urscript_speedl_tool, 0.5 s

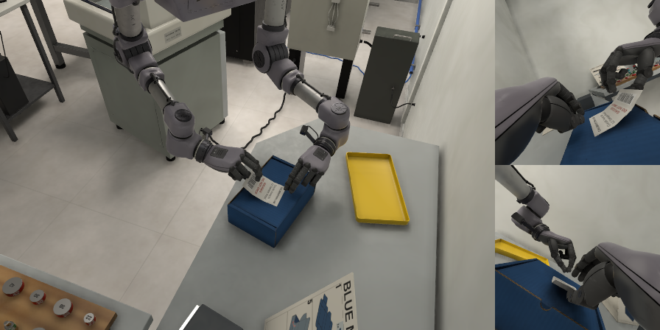R 21 768 715, 63 75 -18, 67 -65 -36, 25, tips 15 27 125, 22 66 126, 5 66 125, -11 40 66, -27 38 59. L 125 782 690, -52 72 -46, 26 65 71, 0, tips 16 -46 123, 21 -58 126, 5 -52 126, -11 -41 60, -27 -38 55. Base. Camera 1695, 1 71 70, 100 -1 0

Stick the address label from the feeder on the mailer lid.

speedl(in_tool([0.001, 0.010, 0.012, -0.11, -0.05, 0.05]), a=5) # right
rq_move(190) # right
set_thumb([0.000, 0.000, 0.000]) # right
set_index([0.000, 0.000, 0.000]) # right
set_middle([0.000, 0.000, 0.000]) # right
set_ring([0.000, 0.000, 0.000]) # right
set_little([0.000, 0.000, 0.000]) # right
speedl(in_tool([0.010, -0.002, -0.026, 0.00, 0.00, 0.02]), a=5) # left
rq_move(255) # left
set_thumb([0.000, 0.000, 0.000]) # left
set_index([0.000, 0.000, 0.000]) # left
set_middle([0.000, 0.000, 0.000]) # left
set_ring([0.000, 0.000, 0.000]) # left
set_little([0.000, 0.000, 0.000]) # left
set_base([0.000, 0.000, 0.000])
